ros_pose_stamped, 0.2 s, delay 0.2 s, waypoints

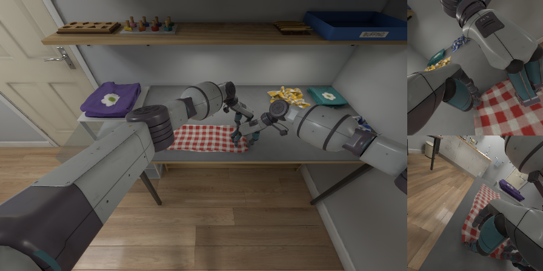R 686 -210 829, 0 5 -100, 7 100 5, 44, tips 21 27 154, 30 91 156, 6 93 156. L 810 -217 832, -1 0 -100, -2 100 0, 0, tips 23 -49 154, 31 -66 156, 5 -62 153. Base. Head 0 49. Camera 161 0 1494, 66 0 -75, 0 -100 0
right_pose: {position: {x: 0.6859, y: -0.2096, z: 0.8291}, orientation: {x: -0.035, y: -0.999, z: -0.027, w: 0.003}}
right_gripper: {position: 0.0438}
right_thumb: {thumb_x: 0.0210, thumb_y: 0.0274, thumb_z: 0.1543}
right_index: {index_x: 0.0300, index_y: 0.0907, index_z: 0.1564}
right_middle: {middle_x: 0.0059, middle_y: 0.0927, middle_z: 0.1561}
left_pose: {position: {x: 0.8096, y: -0.2172, z: 0.8319}, orientation: {x: 0.008, y: -1.000, z: 0.000, w: 0.007}}
left_gripper: {position: 0.0000}
left_thumb: {thumb_x: 0.0231, thumb_y: -0.0492, thumb_z: 0.1537}
left_index: {index_x: 0.0310, index_y: -0.0664, index_z: 0.1558}
left_middle: {middle_x: 0.0055, middle_y: -0.0616, middle_z: 0.1532}
base: {forward: 0.0000, left: 0.0000, turn_left: 0.000}
head: {pan: -0.001, tilt: 0.851}

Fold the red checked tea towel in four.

right_pose: {position: {x: 0.6859, y: -0.2136, z: 0.8291}, orientation: {x: -0.040, y: -0.999, z: -0.022, w: 0.001}}
right_gripper: {position: 0.0733}
right_thumb: {thumb_x: 0.0211, thumb_y: 0.0112, thumb_z: 0.1529}
right_index: {index_x: 0.0301, index_y: 0.1047, index_z: 0.1543}
right_middle: {middle_x: 0.0060, middle_y: 0.1036, middle_z: 0.1543}
left_pose: {position: {x: 0.8087, y: -0.2184, z: 0.8321}, orientation: {x: 0.008, y: -1.000, z: -0.004, w: 0.008}}
left_thumb: {thumb_x: 0.0263, thumb_y: -0.0892, thumb_z: 0.1340}
left_index: {index_x: 0.0279, index_y: -0.0380, index_z: 0.1419}
left_middle: {middle_x: 0.0068, middle_y: -0.0514, middle_z: 0.1470}
base: {forward: 0.0000, left: -0.0002, turn_left: -0.001}
head: {pan: -0.003, tilt: 0.851}
